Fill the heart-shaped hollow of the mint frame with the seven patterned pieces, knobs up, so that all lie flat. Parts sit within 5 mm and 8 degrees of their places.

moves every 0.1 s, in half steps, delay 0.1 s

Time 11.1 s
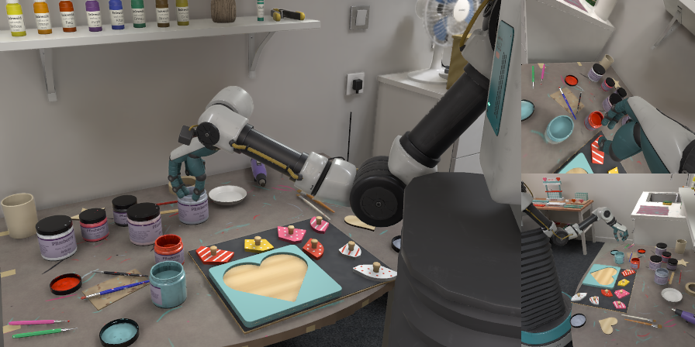C524 R465613482500600500419500559020t516530623i523564625m506565625r490540565l479539559e554588434

R518574544500516500500i500501500
R518572544500516502500
R515570542502516502500
R518572544502516500500
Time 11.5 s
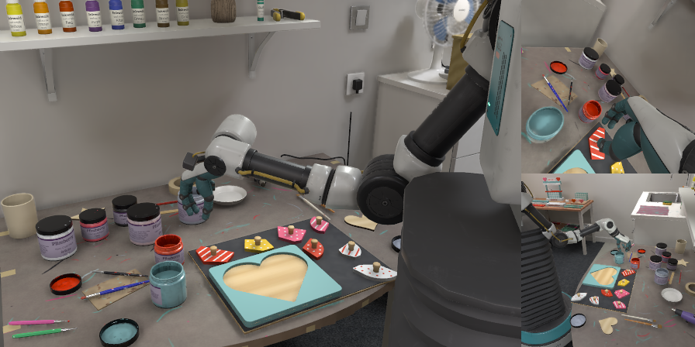C524 R468629491500600500426500568025t515527624i524567625m507566625r490540566l479539560e557589439

R515572542500516500500
R515568542500516502500
R512554533502512502500
R509536521502508500500
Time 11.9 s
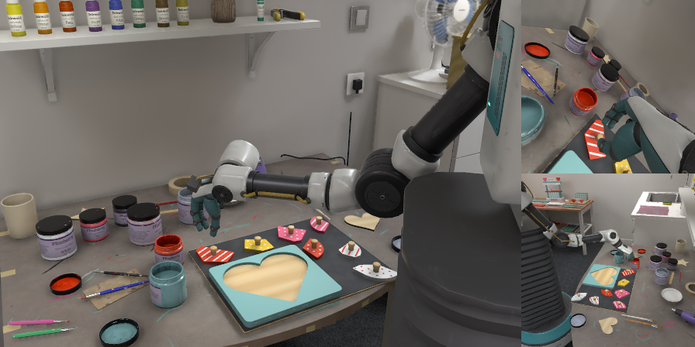C524 R471645501500600500435500576025t515527624i524567625m507566625r490540566l479539560e557587442

R505520509
R502508502
R502502498
hold
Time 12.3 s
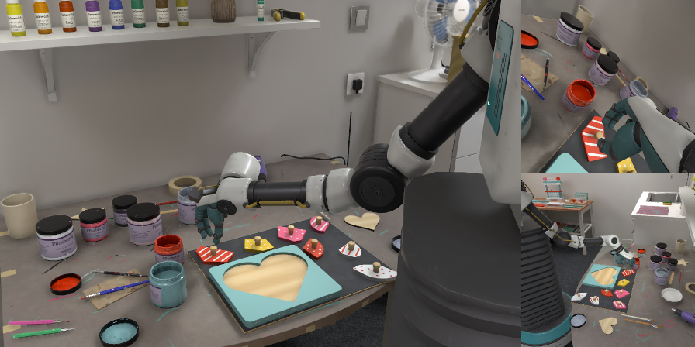C524 R472651504500600500437500578025t515527624i524567625m507566625r490540566l479539560e555586444

hold
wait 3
R501494496
hold
R501494496
